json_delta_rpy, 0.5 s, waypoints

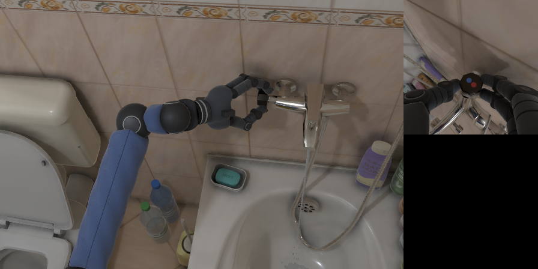R 943 -552 972, 55 -70 -45, 61 -2 79, 33, tips 0 -29 176, 15 26 178, -15 27 178. Camera 198 -655 2115, 47 18 -86, 17 -98 -12

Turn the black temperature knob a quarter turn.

{"arm": {"position": {"x": -1.0, "y": -1.0, "z": -1.4}, "rotation": {"roll": -0.3, "pitch": -20.8, "yaw": -0.2}, "grip": 0.12, "thumb": {"thumb_x": 0.0, "thumb_y": 19.6, "thumb_z": -6.7}, "index": {"index_x": 0.0, "index_y": -13.8, "index_z": -5.0}, "middle": {"middle_x": 0.0, "middle_y": -14.5, "middle_z": -4.4}}}
